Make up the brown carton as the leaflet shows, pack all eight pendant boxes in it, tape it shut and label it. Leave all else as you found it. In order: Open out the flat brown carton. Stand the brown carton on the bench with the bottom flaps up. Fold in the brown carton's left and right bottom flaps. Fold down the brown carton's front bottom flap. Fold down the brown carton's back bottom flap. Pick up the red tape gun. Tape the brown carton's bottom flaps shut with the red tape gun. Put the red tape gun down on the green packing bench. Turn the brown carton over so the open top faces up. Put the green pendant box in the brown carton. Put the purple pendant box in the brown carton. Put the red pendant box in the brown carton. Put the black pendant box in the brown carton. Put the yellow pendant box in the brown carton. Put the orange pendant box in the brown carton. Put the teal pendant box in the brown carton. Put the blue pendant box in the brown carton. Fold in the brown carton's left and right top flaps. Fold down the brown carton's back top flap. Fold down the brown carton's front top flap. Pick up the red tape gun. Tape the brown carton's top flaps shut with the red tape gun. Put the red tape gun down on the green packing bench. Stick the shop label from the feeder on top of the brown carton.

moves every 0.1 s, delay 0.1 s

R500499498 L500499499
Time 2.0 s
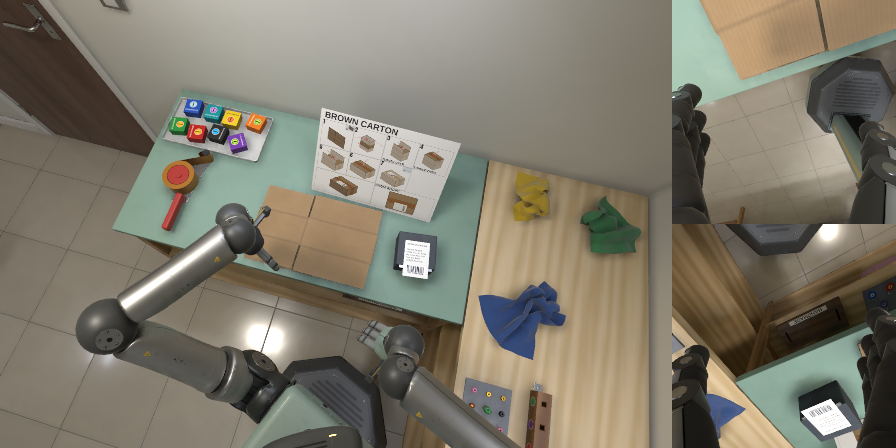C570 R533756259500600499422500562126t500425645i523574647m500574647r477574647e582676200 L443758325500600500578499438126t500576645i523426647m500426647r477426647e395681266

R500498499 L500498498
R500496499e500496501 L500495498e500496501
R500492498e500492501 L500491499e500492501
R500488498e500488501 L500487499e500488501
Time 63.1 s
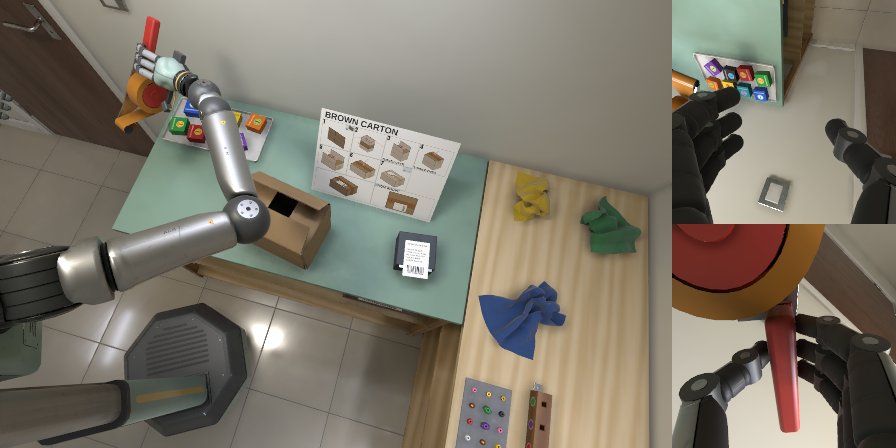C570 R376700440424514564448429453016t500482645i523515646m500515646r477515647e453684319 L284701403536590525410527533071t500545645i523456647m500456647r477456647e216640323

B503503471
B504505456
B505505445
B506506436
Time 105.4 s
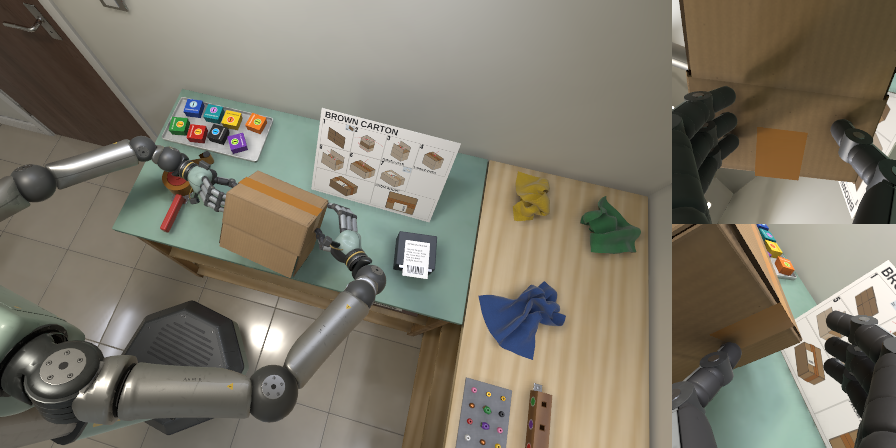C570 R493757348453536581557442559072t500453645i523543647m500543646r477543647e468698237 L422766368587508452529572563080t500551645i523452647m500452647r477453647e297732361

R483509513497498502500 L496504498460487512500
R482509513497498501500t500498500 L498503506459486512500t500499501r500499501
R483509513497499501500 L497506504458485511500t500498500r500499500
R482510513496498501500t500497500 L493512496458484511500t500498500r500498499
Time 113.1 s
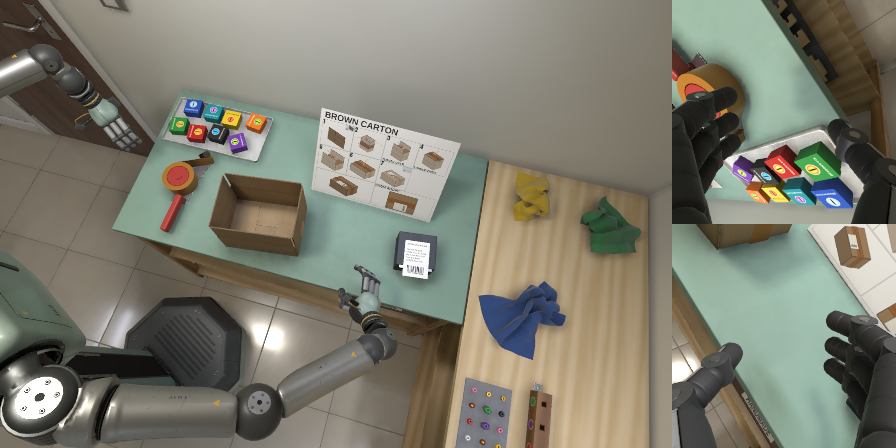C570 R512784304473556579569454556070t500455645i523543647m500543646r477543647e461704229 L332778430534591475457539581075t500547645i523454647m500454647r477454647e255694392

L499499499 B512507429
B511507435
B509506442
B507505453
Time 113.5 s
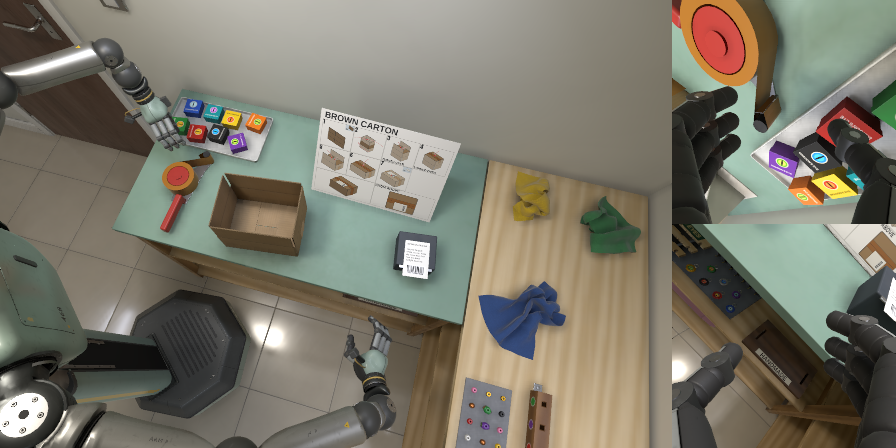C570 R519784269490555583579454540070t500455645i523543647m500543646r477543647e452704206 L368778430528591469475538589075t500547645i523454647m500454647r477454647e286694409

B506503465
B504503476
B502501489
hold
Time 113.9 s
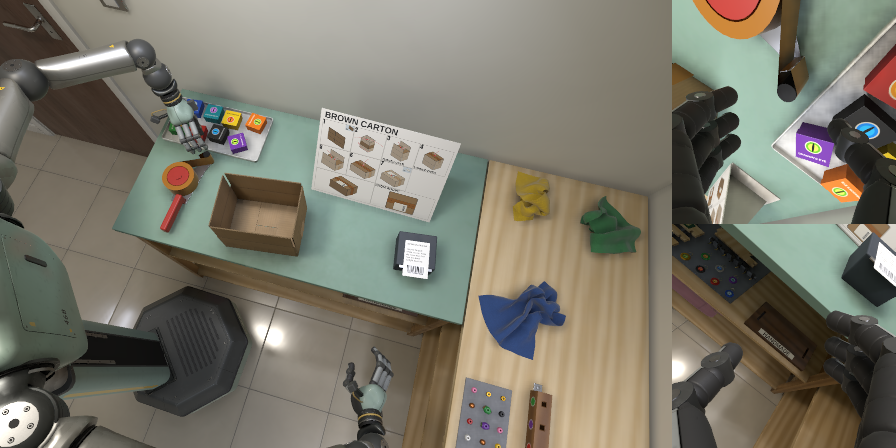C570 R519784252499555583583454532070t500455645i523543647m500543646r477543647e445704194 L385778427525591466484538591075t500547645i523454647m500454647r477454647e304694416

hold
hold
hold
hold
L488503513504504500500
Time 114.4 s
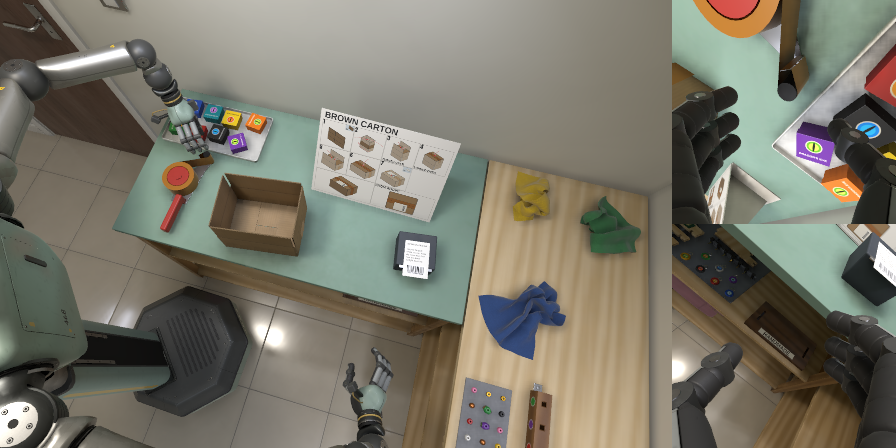C570 R519784253498555583583454532070t500455645i523543647m500543646r477543647e445704194 L385778427525591466483538591075t500547645i523454647m500454647r477454647e305694416

L476508528509508500500
L466513536512510501500
L460517537514511502500
L456519536516510503500
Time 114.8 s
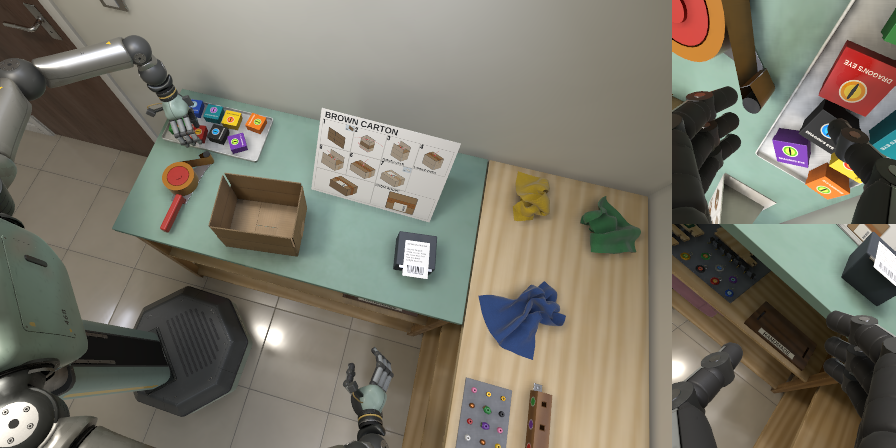C570 R519784253498555583583454532070t500455645i523543647m500543646r477543647e445704194 L376782438521594474493528596075t500547645i523454647m500454647r477454647e302693415

L456519533516508503500
L462516525514506504500
L470512518512504504500
L483507509507502502500
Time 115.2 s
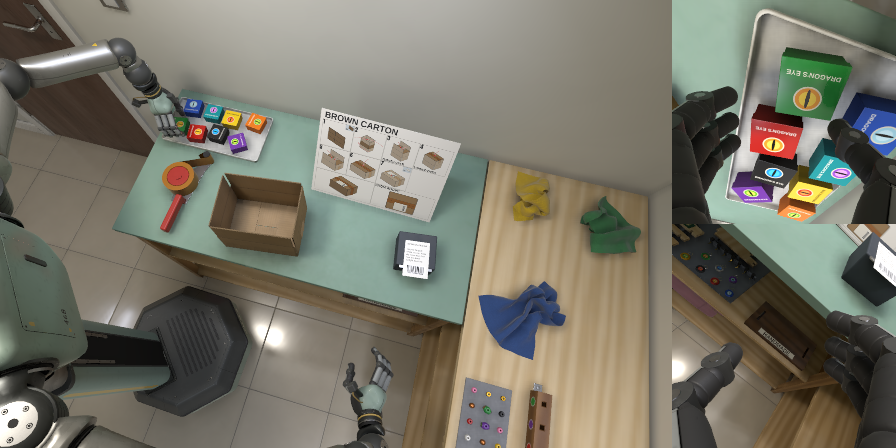C570 R519784253499555583583454532070t500455645i523543647m500543646r477543647e445704194 L357790453514599493505506600075t500547645i523454647m500454647r477454647e293691414

hold
hold
hold
L501507501500501500500t500498500i500502500m500502500r500502500
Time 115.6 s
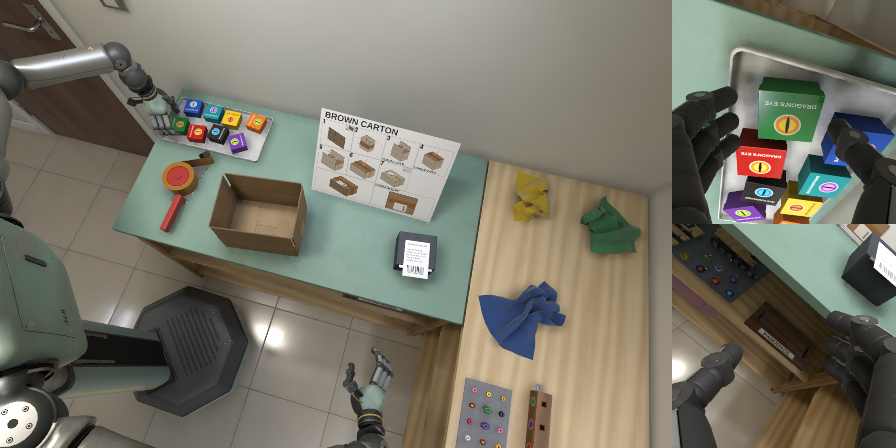C570 R519784253498555583583454532070t500455645i523543647m500543646r477543647e445704194 L353792455512599499507500600075t500547645i523454647m500454647r477454647e291691414

L503514504500502500500t500495500i500505500m500505500r500505500
L503512503500502500500t500492500i500508500m500509500r500509500
L502506502t500489500i500511500m500511500r500511500
L500503500500501500500t500489500i500511500m500511500r500511500
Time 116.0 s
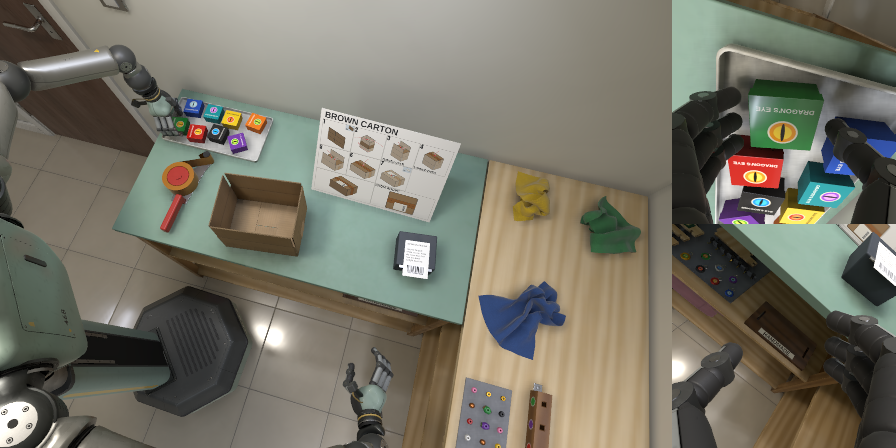C570 R519784253498555583583454532070t500455645i523543647m500543646r477543647e445704194 L354797457512599499509500600068t500544645i523458647m500458647r477458647e294693414

Lt500498500i500502500m500501500r500501500
Lt500494499i500503500m500503500r500503500
Lt500491498i500504499m500504499r500504499
Lt500490498i500505499r500505499
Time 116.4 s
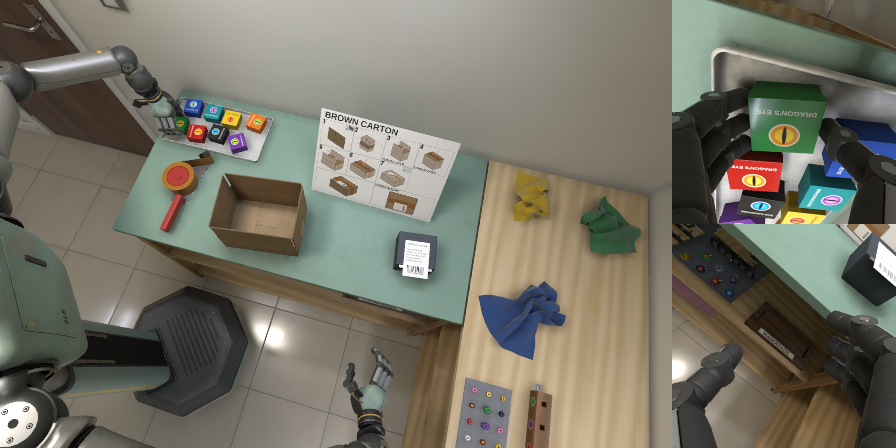C570 R519784253499555583583454532070t500455645i523543647m500543646r477543647e445704194 L355798457512599498510500600054t500537645i523465647m500465647r477465647e295694414

Lt500490498i500506499m500506499r500506499
L499495499i500506499r500506499
L499488499
L499471496
L499455491
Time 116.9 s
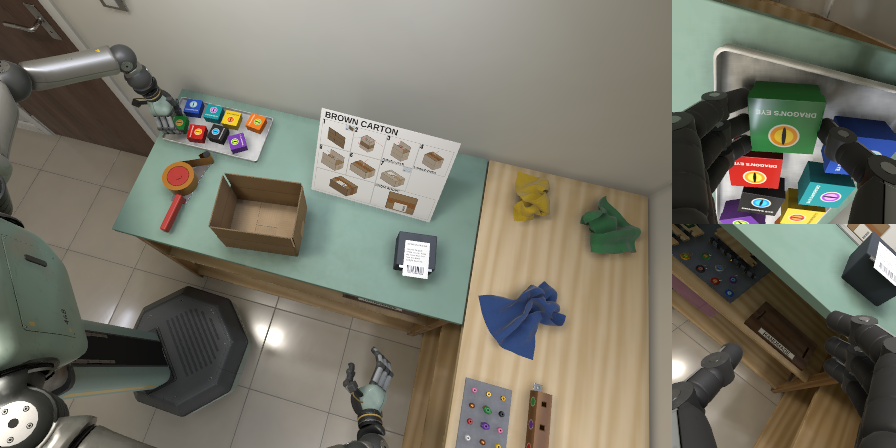C570 R519784253498555583583454532070t500455645i523543647m500543646r477543647e445704194 L354796457512599498510500600052t500536645i523466646m500466646r477466646e294693414

L499443484
L499443478500501500500
L499460481500502500500
L500480488500502501500
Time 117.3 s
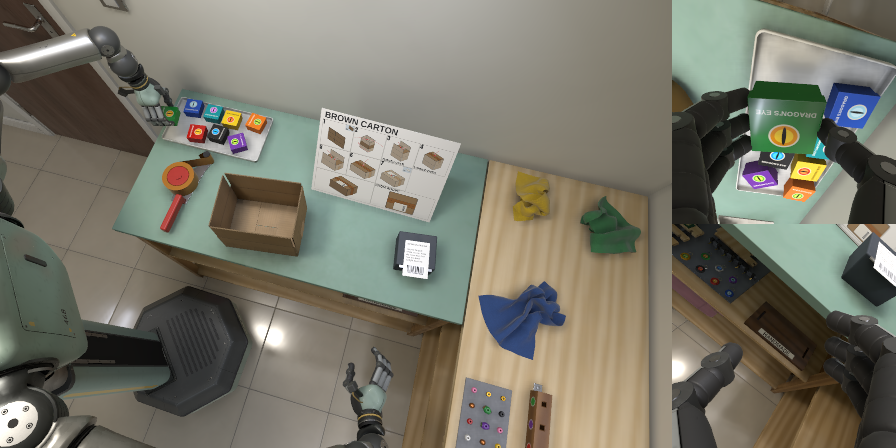C570 R519784253498555583583454532070t500455645i523543647m500543646r477543647e445704194 L354774451513599499510500599052t500536645i523466646m500466646r477466646e286685413

L501490492500502501500
L502490493500502500500
L501489492500502500500
L500489491499502500500
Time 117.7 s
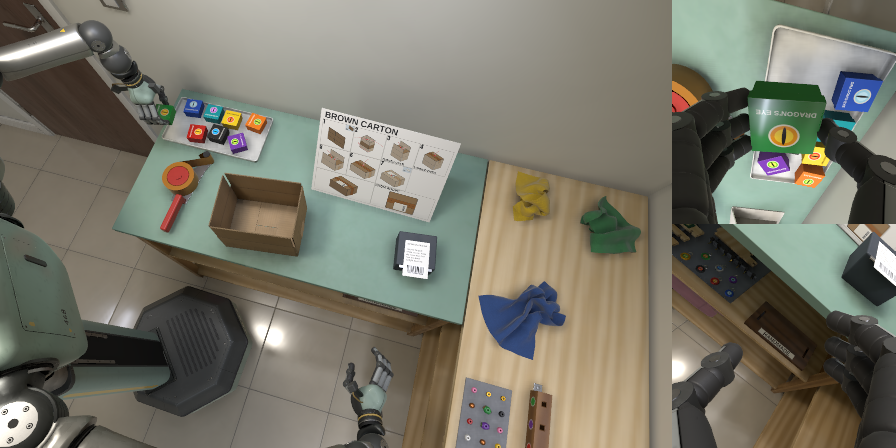C570 R519784253498555583583454532070t500455645i523543647m500543646r477543647e445705194 L355767447512599499513499599052t500536645i523466646m500466646r477466646e284684412

L500490490499502500500
L500490491500502500500
L501489492500502500500
Re501501503 L502489492500502500500e501495501
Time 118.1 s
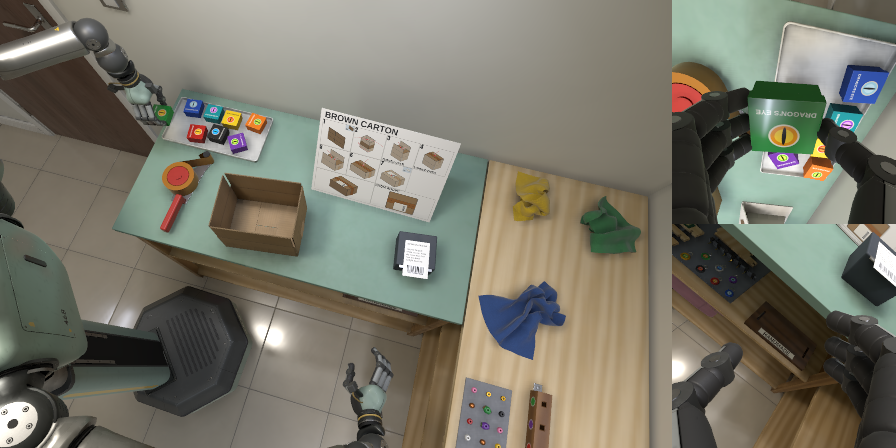C570 R519784253499555583583454532070t500455645i523543647m500543646r477543647e445704194 L355763443512599498516500599052t500536645i523466646m500466646r477466646e283683412

L502490491500502500500e500494501
L502490491500502500500e501494500
L501493492500503500500e502497500
Re501502504 L502494492500503500500e503493501
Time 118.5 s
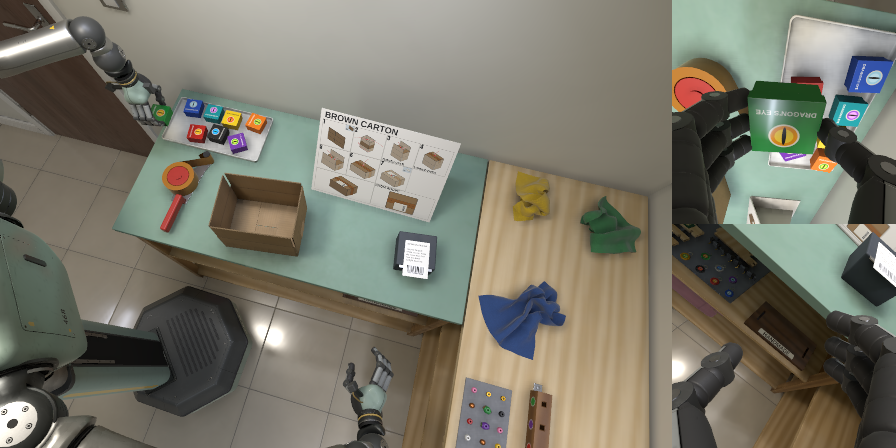C570 R519784253498555583583454532070t500455645i523543647m500543646r477543647e445704194 L357758440512599498519500598052t500536645i523466646m500466646r477466646e282681411

Re501503504 L502494492500502500500e503492501
L503491491500503500500e503490501
Re501501501 L502490490500503500500e503489501
L502491491500503500500e503491500
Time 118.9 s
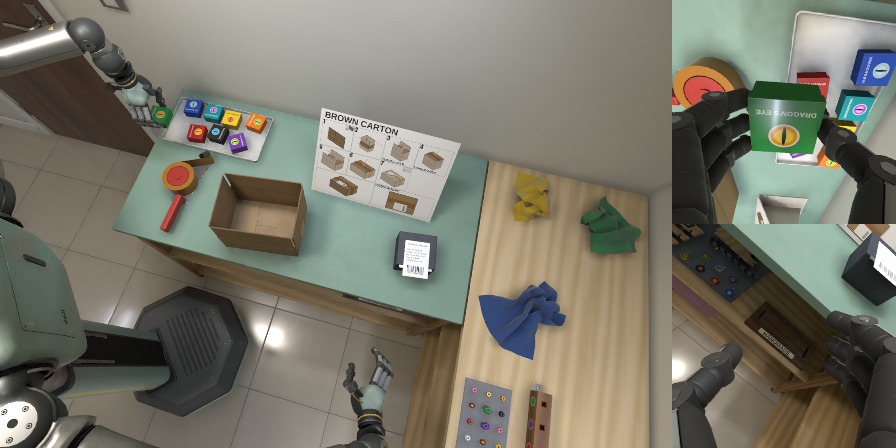C570 R519784253499555583583454532070t500455645i523543647m500543646r477543647e446704195 L358756437511599497523500597052t500536645i523466646m500466646r477466646e282679412

L501490491500503501500e503491501
L502490492e503491501
L501494492500502500500e504492500
L502493493500503500500e501490500
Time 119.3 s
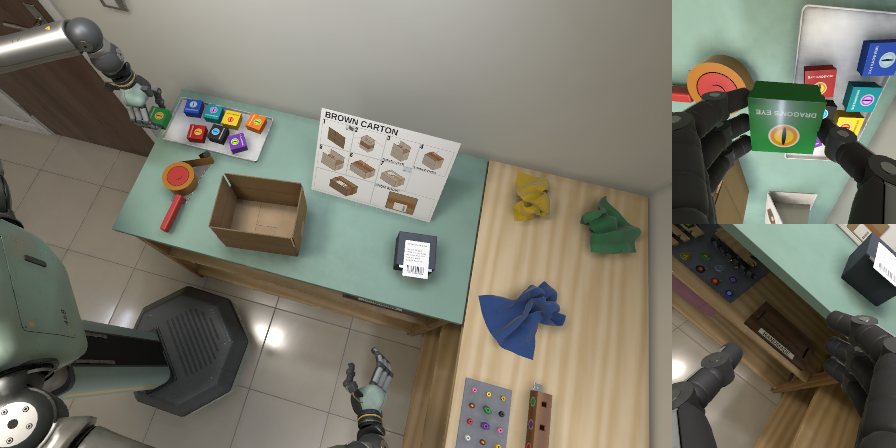C570 R519784253498555583583454532070t500455645i523543647m500543646r477543647e445704194 L359753433510599497527500596052t500536645i523466646m500466646r477466646e283676412

L502493493500503500500
L502493493500502500500
L509485481501508500500
L519473463501516501500e516472502
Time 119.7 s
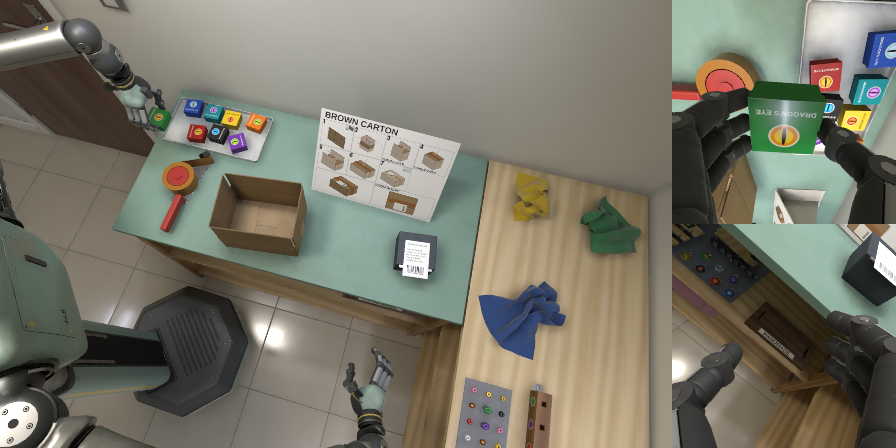C570 R519784253498555583583454532070t500455645i523543647m500543646r477543647e445705194 L360751430510599497530500595052t500536645i523466646m500466646r477466646e283674411

L528469452501522501500e527462502
L535470449500525501500
L539476451499526501500
L543480453499527501500
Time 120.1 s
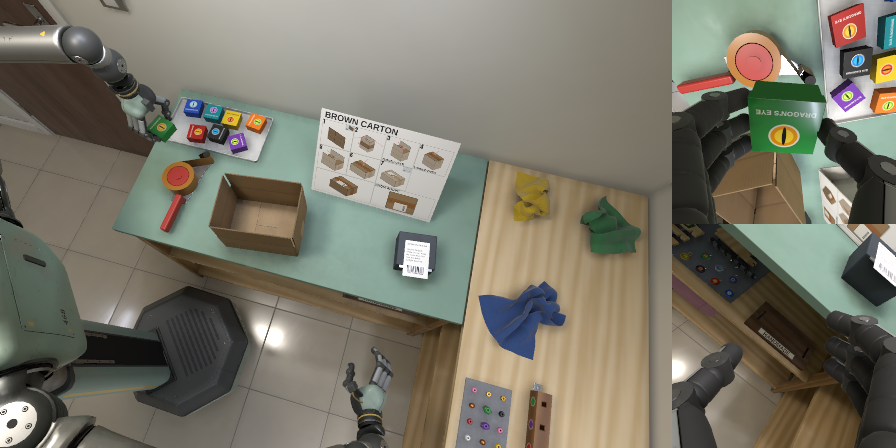C570 R519784253499555583583454532070t500455645i523543647m500543646r477543647e445704194 L372739412508600496558499582052t500536645i523466646m500466646r477466646e293660412

L546484454499528501500e557461490
L549487455499528500500e560466486
L552490457499528499500e562473482
L554493459498527499500
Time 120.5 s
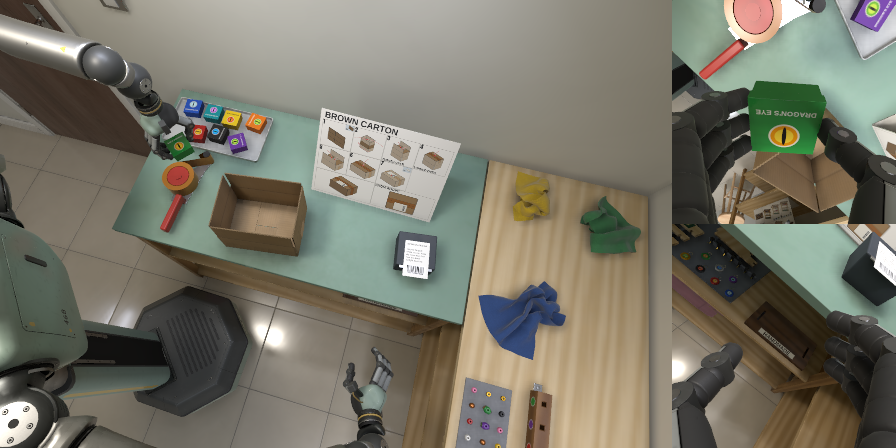C570 R519784253498555583583454532070t500455645i523543647m500543646r477543647e445704194 L392732392503600493585501552052t500536645i523466646m500466646r477466646e317643408

L553498461498526499500
L554502463498525499500
L554506463498523499500
L553511463498520499500e560503465
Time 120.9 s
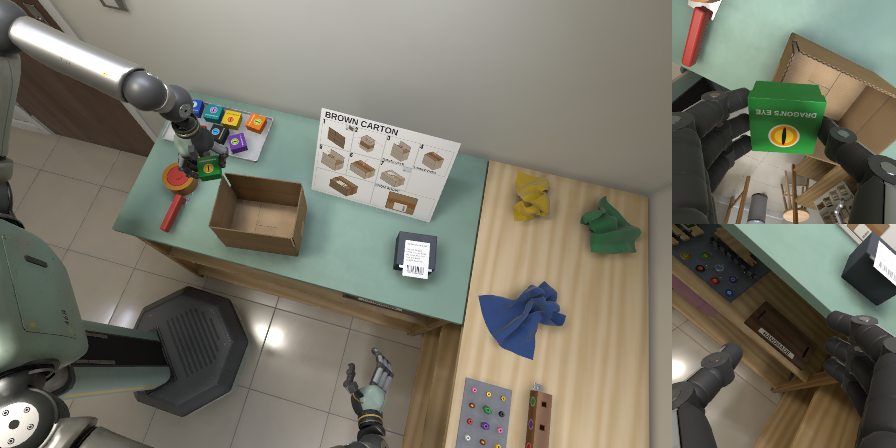C570 R519784253499555583583454532070t500455645i523543647m500543646r477543647e445704194 L416731375500600490599501514052t500536645i523466646m500466646r477466646e344637398

L550519465498516499500e555509465
L546527466499512498500
L537539471499507498500
L525552480
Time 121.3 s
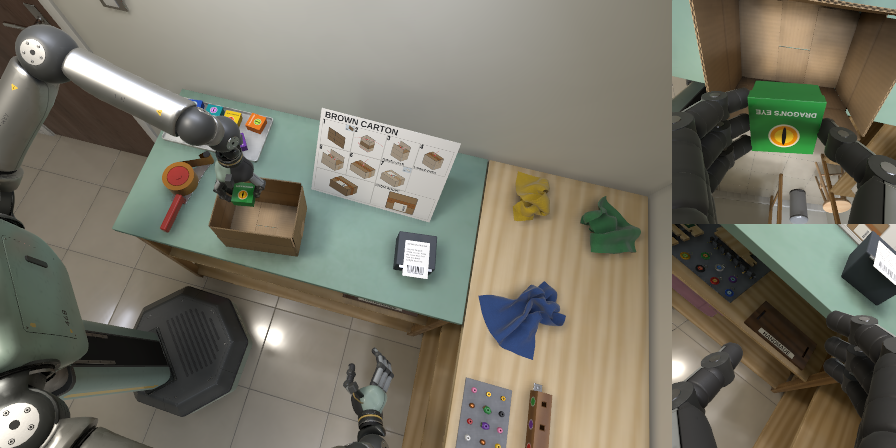C570 R519784252499555583583454532070t500455645i523543647m500543646r477543647e445704194 L439739359498599488599501488052t500536645i523466646m500466646r477466646e369641383

L515561488
L510563492
L506565494e521551493
L504566497e517554493
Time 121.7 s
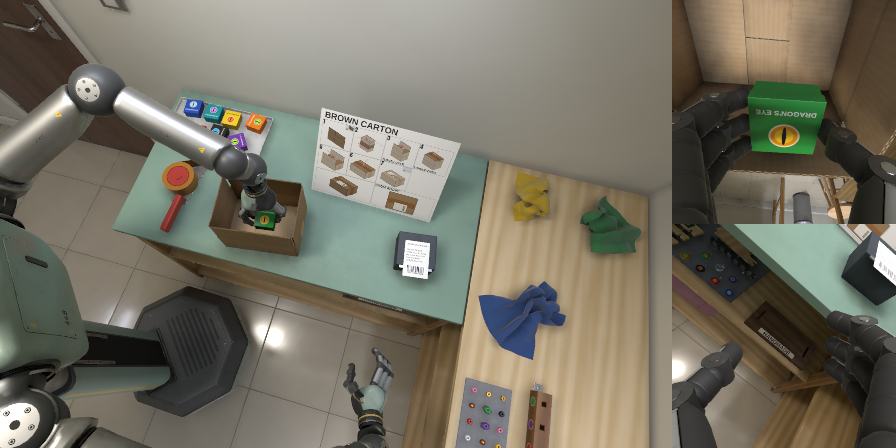C570 R519784253499555583583454532070t500455645i523543647m500543646r477543647e445704193 L448764351498599487599500486052t500536645i523466646m500466646r477466646e382658377

L502559499e512549493
L500548501e508542494
L499533501e505531494
L498522501
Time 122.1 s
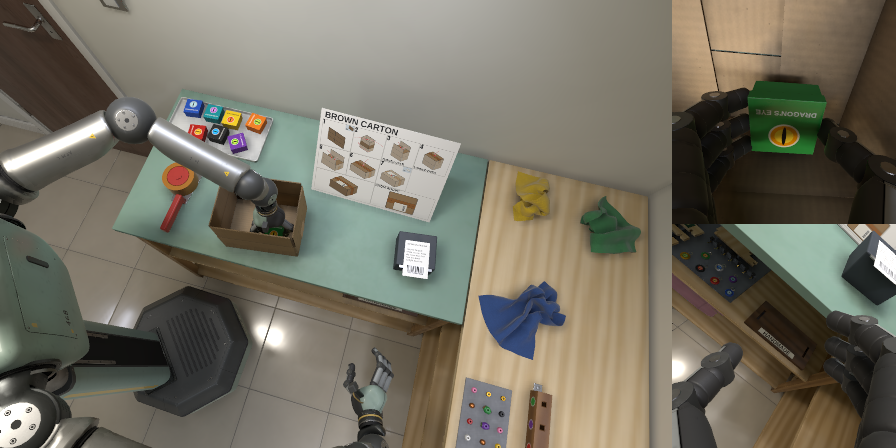C570 R519784252498555583583454532070t500455645i523543647m500543646r477543647e445704193 L450790350498599487599500486052t500536645i523466646m500466646r477466646e387678374

L498513501
L498509501
L498505501
hold
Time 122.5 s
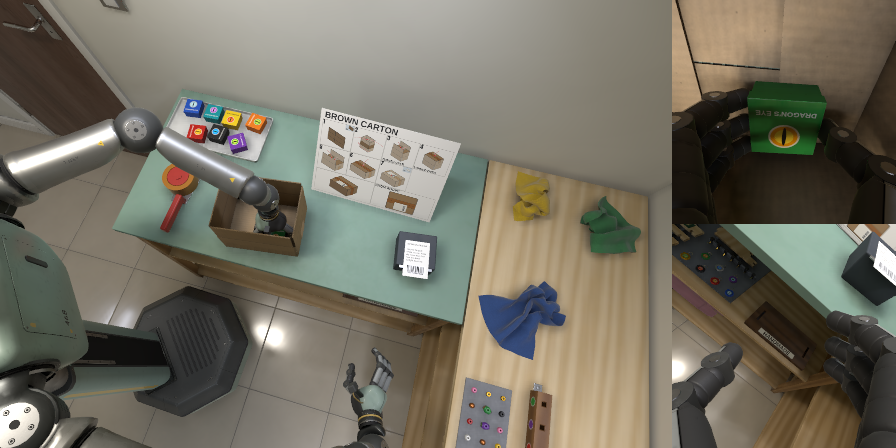C570 R519784252498555583583454532070t500455645i523543647m500543646r477543647e445704193 L450797350499599488599500486051t500536645i523466646m500466646r477466646e388684373

hold
L498502501t500493499i500504500m500504500r500504500
Lt500498500i500501500m500501500r500501500
L498501501t500501500i500499500m500499500r500499500
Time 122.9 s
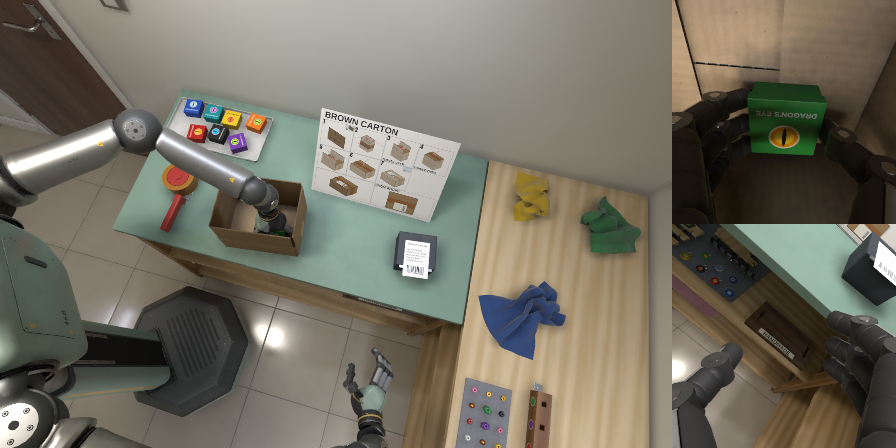C570 R519784253498555583583454532070t500455645i523543647m500543646r477543647e445704194 L450797350499599488599500486052t500536644i523466646m500466646r477466646e388684373

L498500501
L498498501t500501500i500499500m500499500r500499500
L498493500t500501500i500499500m500499500r500499500
L498476500t500503500i500496500m500497500r500497500
L497458500t500507500i500493500m500493500r500493500
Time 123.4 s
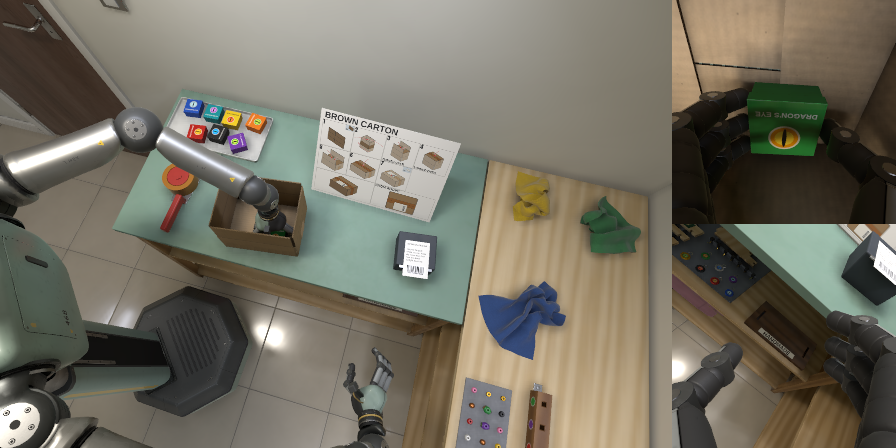C570 R519784253498555583583454532070t500455645i523543647m500543646r477543647e445704193 L450796350499599488599500486055t500538645i523464646m500465646r477465646e388683373

L495444502t500510500i500491500m500490500r500490500
L493434503t500508500
L491431506500500501500i500495500
L489433509t500502500
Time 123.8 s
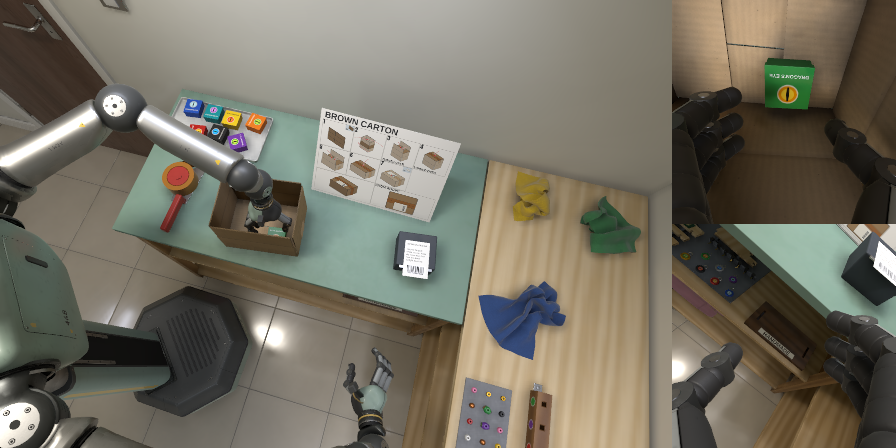C570 R519784253498555583583454532070t500455645i523543647m500543646r477543647e445704193 L449773350499599488599499486072t500546645i523456646m500456646r477456646e383668379

L488436516500499501500e482460506
L485444525501494501500
L480460540502480501500
L475480555502465502500
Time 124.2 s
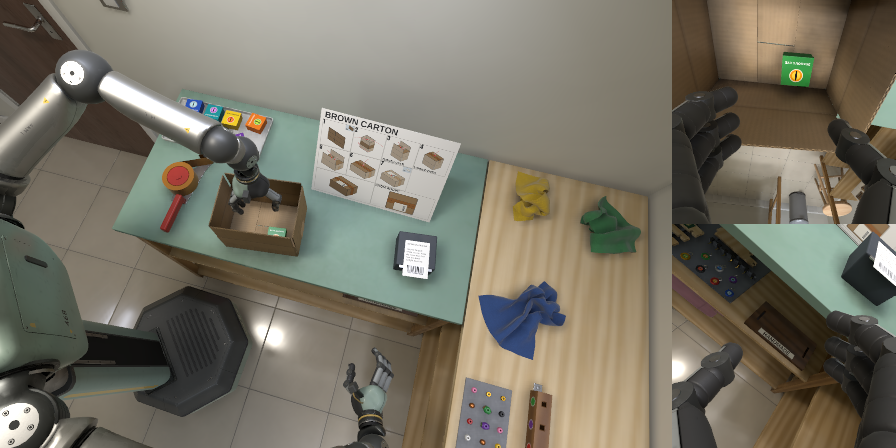C570 R519784252498555583583454532070t500455645i523543647m500543646r477543647e445704194 L444746357499599489600500490075t500547645i523454646m500454646r477455646e374651383

L473495562502455502500
L473503561503451501500
L474510558502452500500e470512525
L474514558502451500500
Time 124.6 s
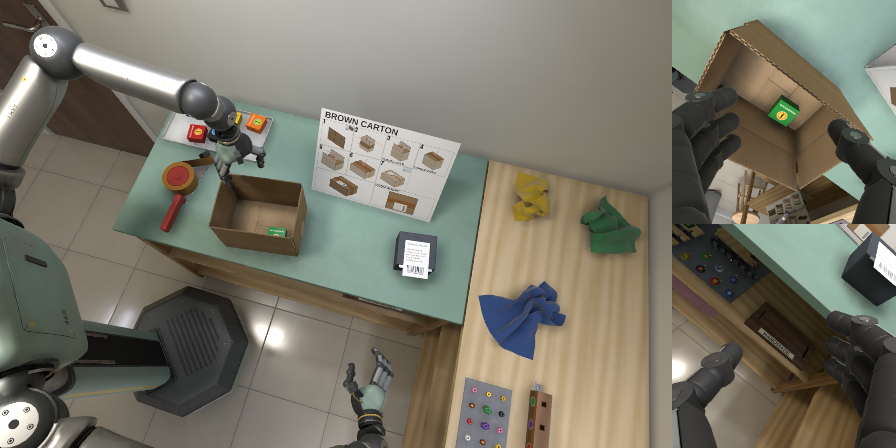C570 R519784253498555583583454532070t500455645i523543647m500543646r477543647e445704194 L433742383503600493586501551075t500547645i523454646m500454646r477455646e359652397

L474518556501452499500
L475523556501453498500
L475530556500455498500
L477535553500461497500
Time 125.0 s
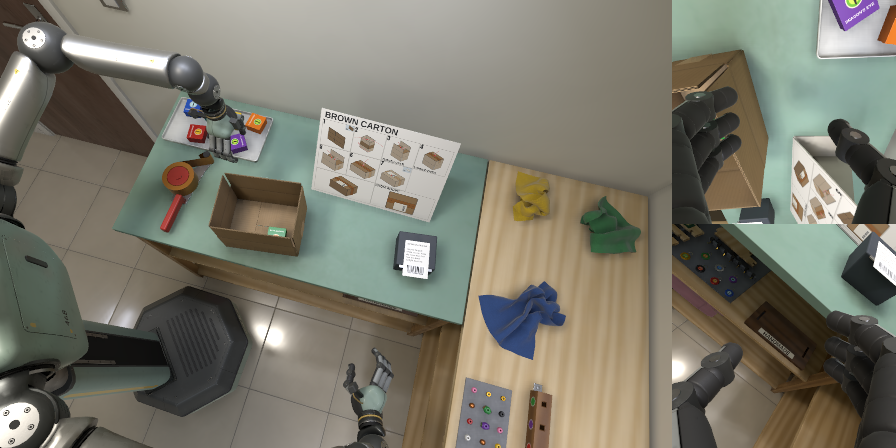C570 R519784252499555583583454532070t500455645i523543647m500543646r477543647e445704193 L423750408508600499529499596075t500547645i523454646m500454646r477455646e344660408

L479541548500468497500e485525510
L481546542499475498500e493524506
L483553536500484499500
L487557528500493499500
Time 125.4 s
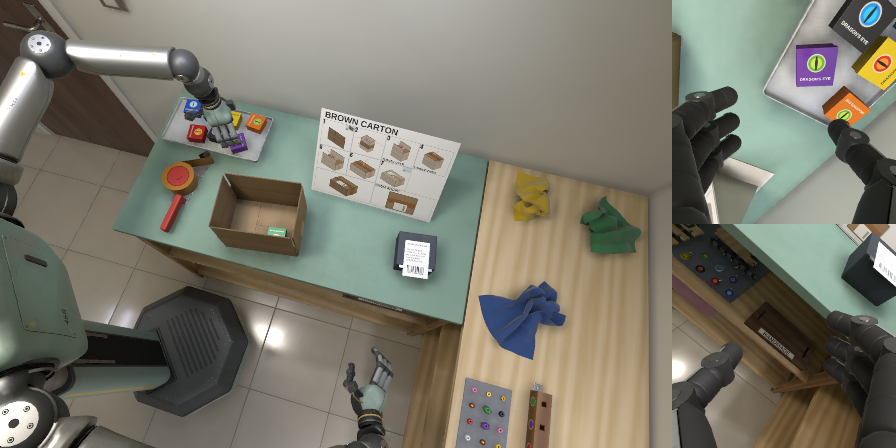C570 R519784253498555583583454532070t500455645i523543647m500543646r477543647e445704194 L413768430511599502478500598075t500547645i523454646m500454646r477455646e337671413

L492552517500498499500
L496541507
L498523501
hold
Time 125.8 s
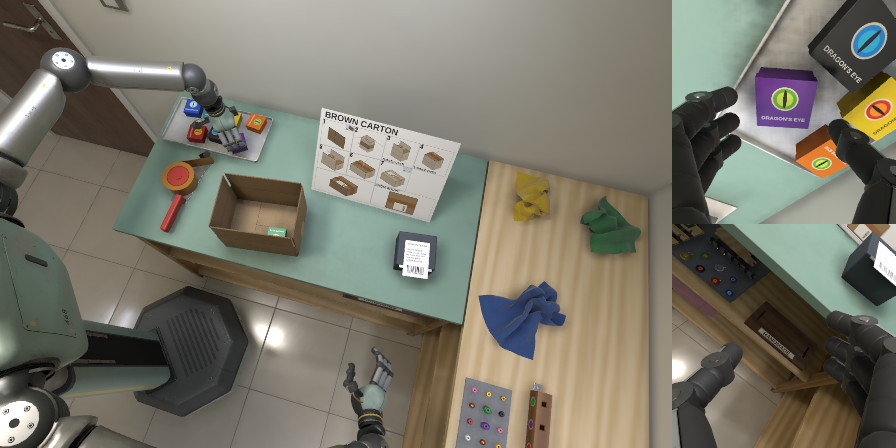C570 R519784253498556583583454532070t500455645i523543647m500543646r477543647e445704194 L410791439511599503471501596075t500547645i523454646m500454646r477455646e339683413

hold
hold
L500507500t500498500i500502500m500502500r500502500
L500514501500499500500t500494500i500506500m500506500r500506500
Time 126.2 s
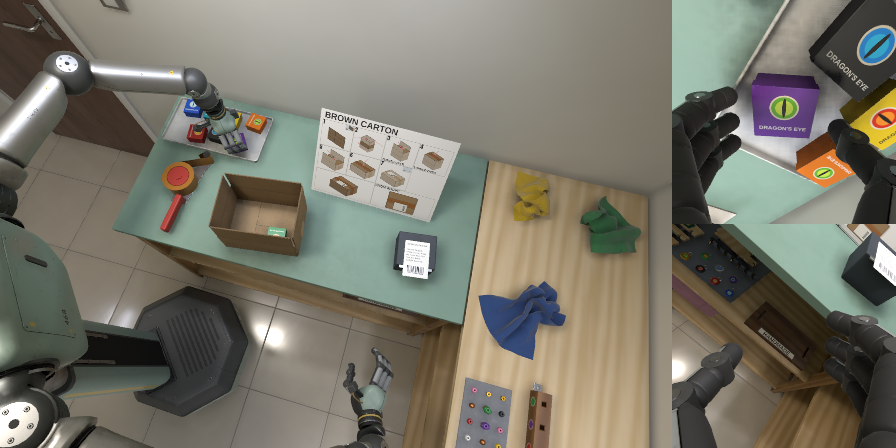C570 R519784253499555583583454532070t500455645i523543647m500543646r477543647e445704194 L410792439512599503472500596075t500547645i523454646m500454646r477455646e340684412

L499513501t500491500i500509500m500509500r500509500
L499507500t500489500i500511500m500511500r500511500
Lt500492500i500506500m500506500r500506500
L498500499t500496500i500502500m500502500r500502500
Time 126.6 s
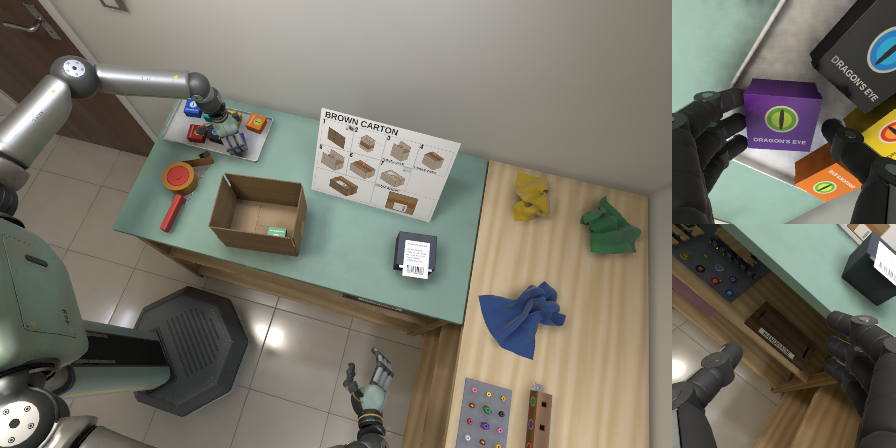C570 R519784253498555583583454532070t500455645i523543647m500543646r477543647e445704194 L410797439511599503471500596060t500540645i523462646m500462646r477462646e341687412

Lt500493499i500503500m500503500r500503500
Lt500490499i500505500m500505500r500505500
hold
Lt500490498i500506499m500506499r500506499
L499496500i500507499m500507499r500507499
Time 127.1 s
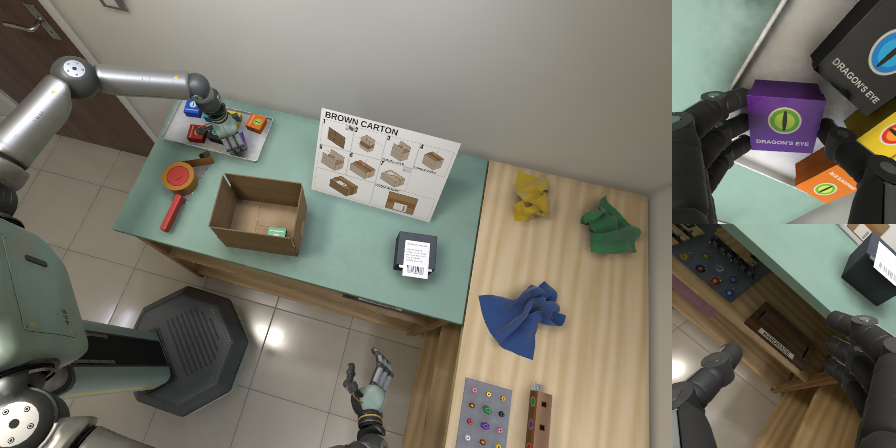C570 R519784253498555583583454532070t500455645i523543647m500543646r477543647e445704194 L410798439511599503471500596052t500536645i523465647m500465647r477466647e341687412

L499489499
L500472497
L501455494501501500500e494474503
L503445485501505500500e493469502
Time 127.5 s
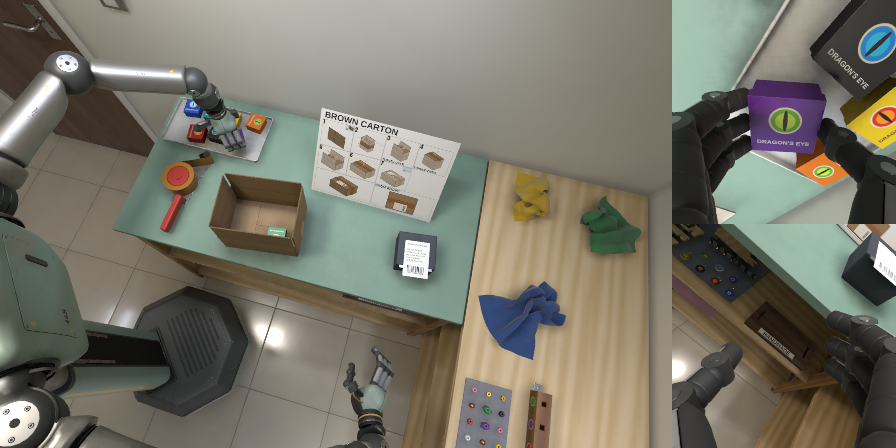C570 R519784253498555583583454532070t500455645i523543647m500543646r477543647e445704194 L410789439512599503471500596051t500536645i523466646m500466646r477466646e339684412

L506441475500510501500e497469499
L508445467500519502500
L511451460501528503500
L514455453501536503500
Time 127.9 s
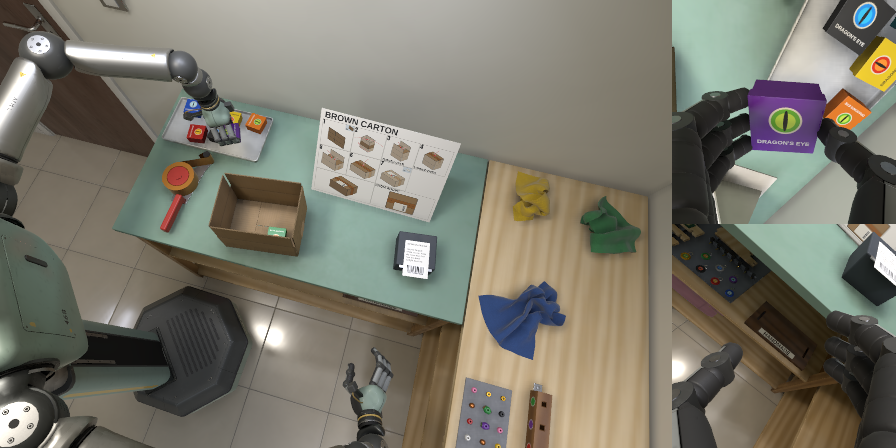C570 R519784253498555583583454532070t500455645i523543647m500543646r477543647e445705193 L413765427511599502493499600051t500536645i523466646m500466646r477467646e336670413

L514461449500541503500
L515466446500545503500e525474485
L515472445499547503500e528475482
L516477444498548502500e529479480
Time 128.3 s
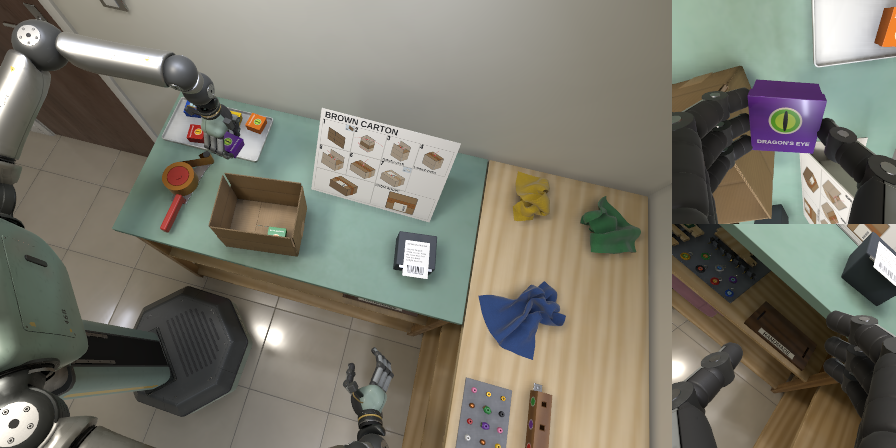C570 R519784253498555583583454532070t500455645i523543647m500543646r477543647e445704194 L420749404506600497554499584051t500536645i523466646m500466646r477467646e342659408

L516482444498547501500e529483479
L516487443498547499500e530486478
L516491440497546499500e531488476
L516499440496541499500e534494474
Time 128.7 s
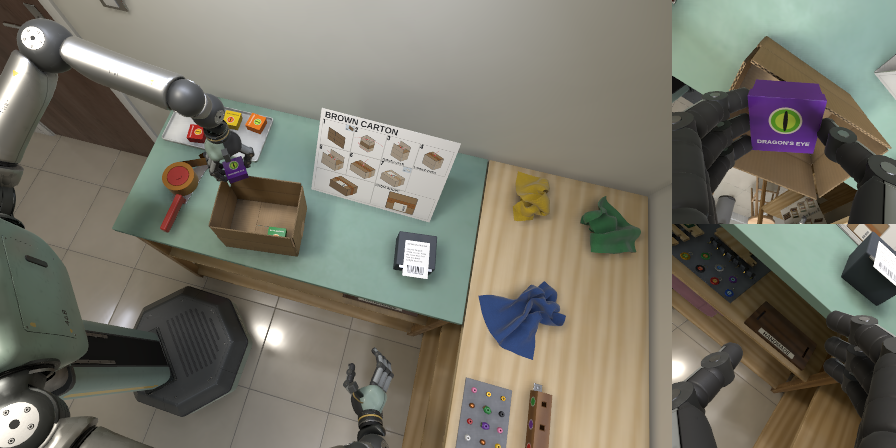C570 R519784253498555583583454532070t500455645i523543647m500543646r477543647e445704194 L428742379501600492596501527051t500536645i523466646m500466646r477467646e354650400

L516509442497533499500
L509529456498519499500
L501548472499507499500
L492559486
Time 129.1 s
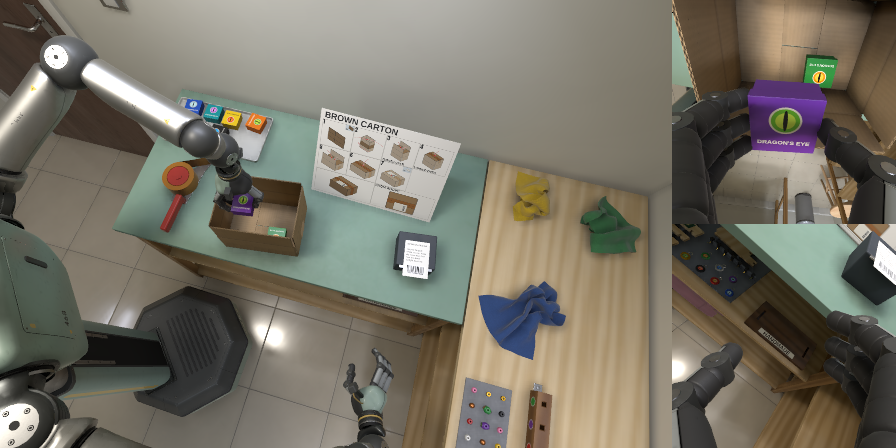C570 R519784252498555583583454532070t500455645i523543647m500543646r477543647e445704194 L434750356498599489599501486051t500536645i523466646m500466646r477467646e368651390

L487563493
L488562497
L491562498e510538499
L495552499e510532495
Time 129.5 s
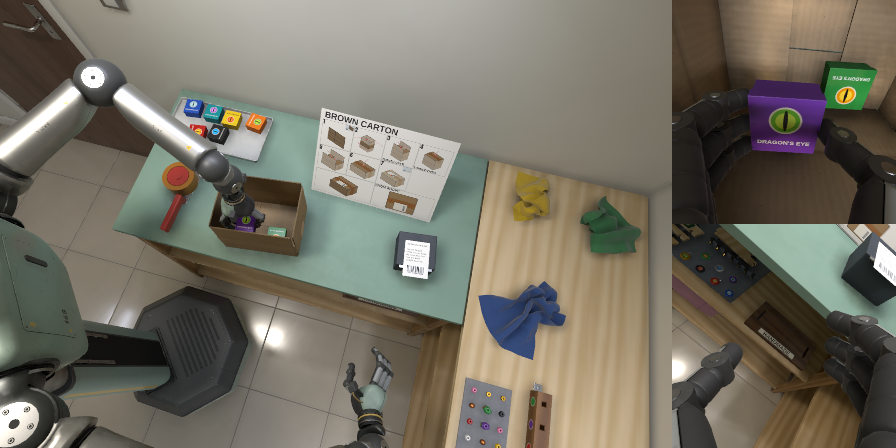C570 R519784253498555583583454532070t500455645i523543647m500543646r477543647e445704194 L430778353498599488599501486051t500536645i523466646m500466646r477467646e373667391

L496543500e508526496
L498528501
L499516501
L498511501
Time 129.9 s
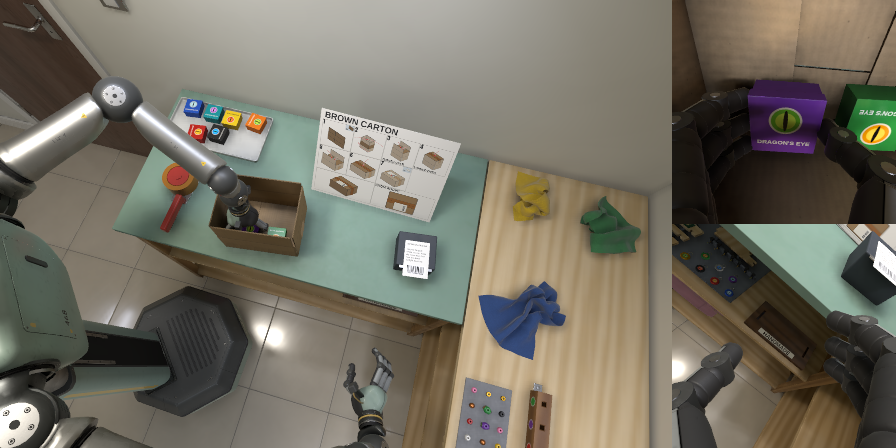C570 R519784252498555583583454532070t500455645i523543647m500543646r477543647e445704194 L429795353498599488599501486051t500536645i523466646m500466646r477467646e376678389

L498507500
L498504500
hold
hold
